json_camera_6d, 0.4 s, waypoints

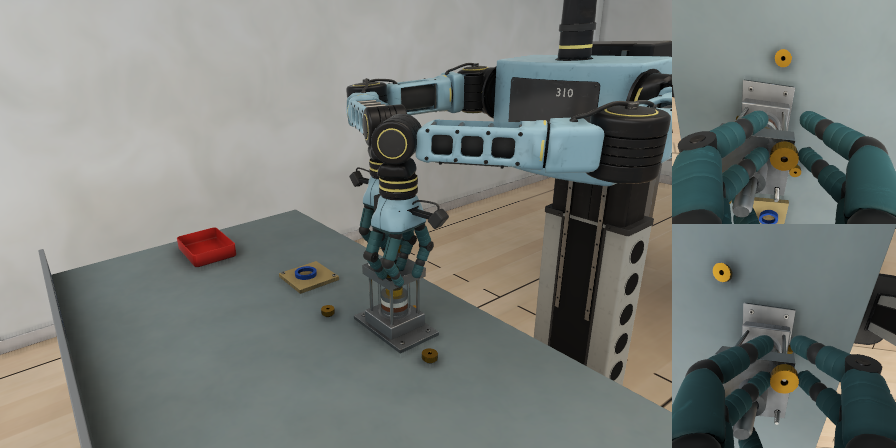R 98 37 933, 6 93 37, 75 -29 59, 13, tips 19 -16 130, 19 13 129, -19 19 131, -19 -19 131. L 105 78 830, 6 93 36, -76 28 -59, 26, tips 19 21 131, 19 -21 131, -19 -22 131, -19 21 131. Base. Camera 530, -6 -93 -37
{"right": {"position": [0.098, 0.037, 0.933], "rotation": [-0.657, -0.238, 0.715, 0.751, -0.288, 0.594], "gripper": 0.013, "thumb": [0.019, -0.016, 0.130], "index": [0.019, 0.013, 0.129], "middle": [-0.019, 0.019, 0.131], "ring": [-0.019, -0.019, 0.131]}, "left": {"position": [0.105, 0.078, 0.830], "rotation": [0.649, 0.241, -0.722, -0.759, 0.276, -0.590], "gripper": 0.026, "thumb": [0.019, 0.021, 0.131], "index": [0.019, -0.021, 0.131], "middle": [-0.019, -0.022, 0.131], "ring": [-0.019, 0.021, 0.131]}, "base": [0.000, 0.000, 0.000]}

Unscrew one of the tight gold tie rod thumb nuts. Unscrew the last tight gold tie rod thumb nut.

{"right": {"position": [0.111, 0.035, 0.937], "rotation": [0.071, -0.371, 0.926, 0.995, -0.033, -0.089], "gripper": 0.026, "thumb": [0.019, -0.020, 0.131], "index": [0.019, 0.021, 0.131], "middle": [-0.019, 0.021, 0.131], "ring": [-0.019, -0.021, 0.131]}, "left": {"position": [0.090, 0.080, 0.826], "rotation": [-0.142, 0.372, -0.918, -0.988, 0.003, 0.154], "gripper": 0.025, "thumb": [0.019, 0.021, 0.131], "index": [0.019, -0.021, 0.131], "middle": [-0.019, -0.022, 0.130], "ring": [-0.019, 0.021, 0.131]}, "base": [0.000, 0.000, 0.000]}
